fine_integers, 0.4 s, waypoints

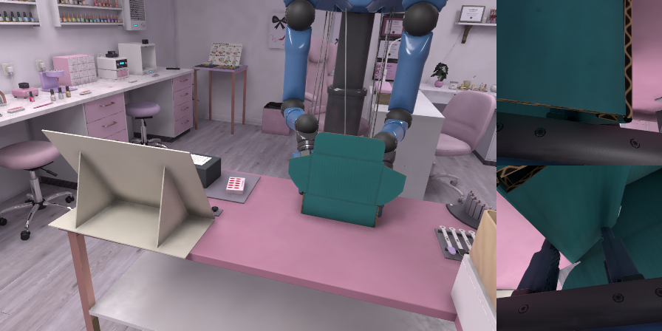R 553 -64 71, 65 22 -73, 3 95 31, 49. L 557 133 31, 63 -2 -78, 3 100 1, 13. Base. Camera 1532 1 546, -89 -24 -39, -28 96 4
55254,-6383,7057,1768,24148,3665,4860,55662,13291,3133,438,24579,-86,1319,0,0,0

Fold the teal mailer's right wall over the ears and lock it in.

55458,-6678,4490,-77,24431,-1425,2594,55683,13229,2192,341,24452,-159,0,-6,30,8
